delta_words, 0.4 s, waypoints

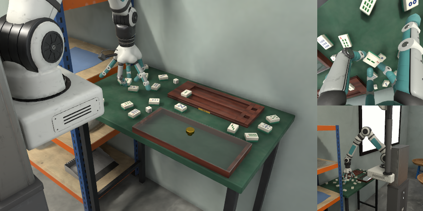R -111 535 1069, 2 100 3, 48 -4 88, 39, tips 0 -28 146, 108 -35 133, 16 23 147, -16 22 146, -107 -35 134. Base. Camera 612, 0 52 85, 100 -1 0

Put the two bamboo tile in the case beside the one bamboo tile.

R right 111 up 3 near 14 tipaway 2 cw 11 tipright 1 close 2t500502499i501499498m500499500r500500500l499500500
